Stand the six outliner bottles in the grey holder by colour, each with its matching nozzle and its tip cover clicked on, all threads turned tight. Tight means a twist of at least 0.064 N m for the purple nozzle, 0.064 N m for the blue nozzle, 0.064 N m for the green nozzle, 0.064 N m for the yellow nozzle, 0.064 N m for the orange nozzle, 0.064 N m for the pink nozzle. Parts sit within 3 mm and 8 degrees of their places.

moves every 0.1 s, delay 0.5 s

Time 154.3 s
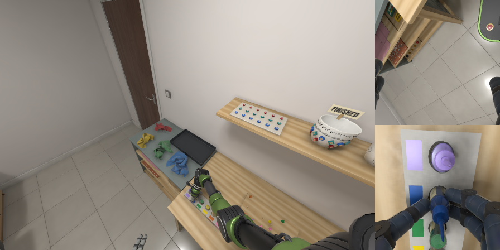C540 R514752342502600503557496582016t500484645i512518646m488516646e542653282 L444708262503588548495548412126t500575645i512426647m488426647e437628167

Rt500498500i500502500m500502500
R501496499t500497500i500503500m500503500
R504486498t500496500i500504500m500504500
R510474497500499500500
R527463493501494500500t500497500i500501500m500503500
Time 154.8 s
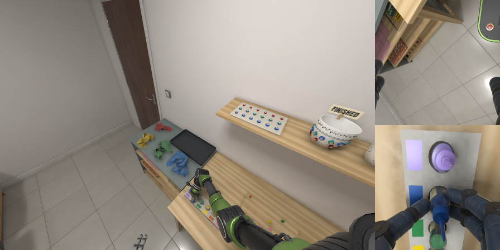C540 R514752342503600504557496582017t500484645i512518647m488517646e542654282 L444708262503588548495548412126t500575645i512426647m488426647e437628167

R547460487502487500500
R567467482505479500500t500498501
R581479478508473499500
R589491475510468497500
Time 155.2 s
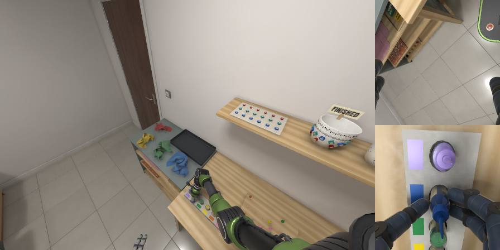C540 R515750342502600503557496582025t500480645i512522647m488521647e544655279 L444708262503588548495548412126t500575645i512426647m488426647e437628167

R592500474509465495500t500499500
R593505474504462494500
R592507476498460493500
R593508477493458494500
